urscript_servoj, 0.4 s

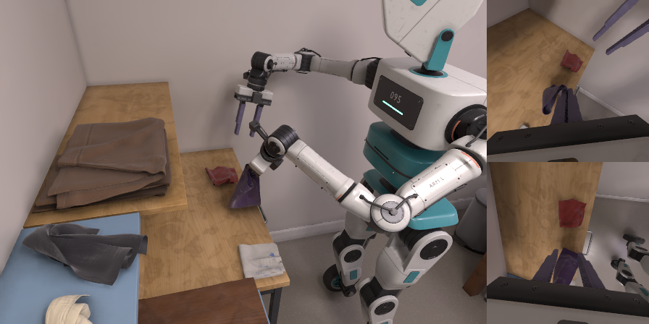R joints 84 54 -74 97 -95 85 129, 539 -256 1022, 24 15 -96, -97 -4 -25, 49. L joints 60 14 -51 81 -108 77 5, 547 -68 983, 12 -62 -77, -74 -58 34, 3. Torso joints 402. Base. Camera 764 756 1575, -18 -81 -55, -98 20 3
servoj([1.4702, 0.9399, -1.2967, 1.6981, -1.6559, 1.4865, 2.2520]) # right
rq_move(157) # right
servoj([1.0439, 0.2364, -0.8931, 1.4119, -1.8892, 1.3367, 0.0958]) # left
rq_move(250) # left
set_torso([0.402])
set_base([0.000, 0.000, 0.0000])

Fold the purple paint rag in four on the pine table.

servoj([1.5195, 0.9118, -1.2974, 1.6396, -1.5988, 1.5228, 2.2272]) # right
rq_move(147) # right
servoj([1.1252, 0.2252, -0.9145, 1.3896, -1.8630, 1.3964, -0.0561]) # left
rq_move(254) # left
set_torso([0.400])
